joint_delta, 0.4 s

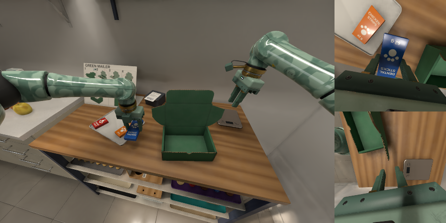R joints 100 26 -75 59 137 -128 -19, 602 -195 230, -2 15 -99, 99 15 0, 27. L joints 112 45 -116 102 123 -88 83, 487 242 100, 0 1 -100, 7 -100 -1, 54. Torso joints 337. Base. Head 11 39. Camera 151 16 504, 76 14 -63, 18 -98 0

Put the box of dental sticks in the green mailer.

R500500500500500500500500 L522382506546520524670488 B500500500 E499500
